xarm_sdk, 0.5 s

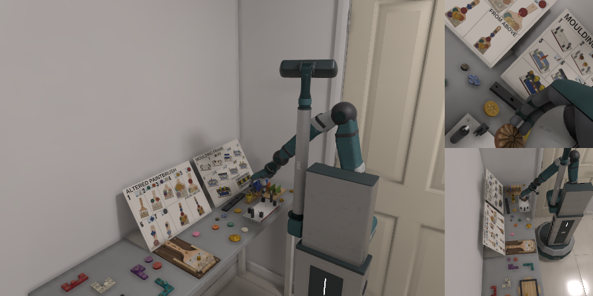R 34 438 135, 0 0 -100, -3 100 0, 32, tips 15 22 124, 22 70 125, 4 69 125. Base. Camera -1163 -308 870, 73 59 -33, 62 -78 -3
arm.set_servo_cartesian([34.1, 437.6, 135.1, 179.9, 0.0, -178.4])
arm.set_gripper_position(283)
arm.move_thumb(15.0, 22.2, 124.3)
arm.move_index(21.6, 69.8, 125.4)
arm.move_middle(3.7, 68.5, 125.3)
base.move(0.0, 0.0, 0.0)

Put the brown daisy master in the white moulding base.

arm.set_servo_cartesian([33.3, 437.8, 124.0, 179.9, 0.1, -178.4])
arm.set_gripper_position(151)
arm.move_thumb(15.9, 36.2, 121.5)
arm.move_index(21.1, 61.4, 123.6)
arm.move_middle(4.1, 64.1, 123.6)
base.move(11.3, 0.0, 0.0)
